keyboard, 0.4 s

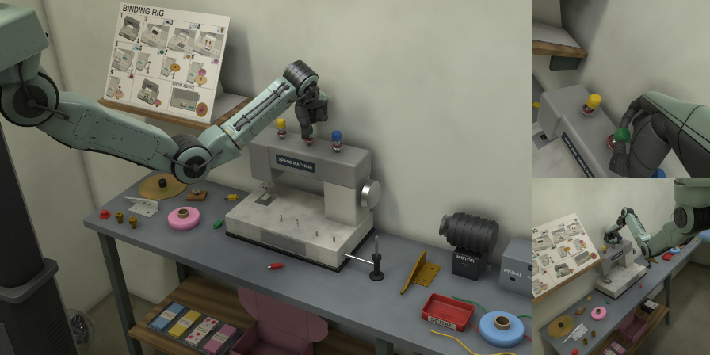R 45 887 1697, 2 100 5, 27 -5 96, 11, tips 21 35 129, 26 77 131, 8 54 76, -14 52 68. Base. Camera 1205, -4 52 86, 100 9 0

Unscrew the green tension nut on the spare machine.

> z18 thumb 0 -14 2 index -4 13 0 middle 0 -2 10 ring 0 -1 6
